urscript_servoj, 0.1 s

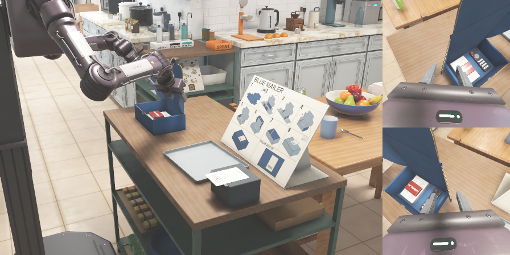R joints 19 43 -34 102 -43 -30 55, 548 -132 1021, 53 42 -74, 62 -78 0, 50. L joints 10 35 -19 102 -49 -35 47, 544 144 1021, 53 -40 -74, -60 -80 0, 50. Torso joints 921. Base. Camera -98 -1612 1545, 40 84 -38, 90 -43 -1
servoj([0.3263, 0.7516, -0.5945, 1.7802, -0.7554, -0.5168, 0.9619]) # right
rq_move(138) # right
servoj([0.1699, 0.6101, -0.3393, 1.7865, -0.8565, -0.6098, 0.8226]) # left
rq_move(140) # left
set_torso([0.921])
set_base([0.000, 0.000, 0.0000])

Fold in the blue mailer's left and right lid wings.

servoj([0.3133, 0.8648, -0.5767, 1.7849, -0.8089, -0.3405, 0.9111]) # right
servoj([0.1431, 0.7015, -0.2785, 1.7785, -0.9585, -0.4464, 0.7755]) # left
set_base([0.000, 0.000, 0.0004])
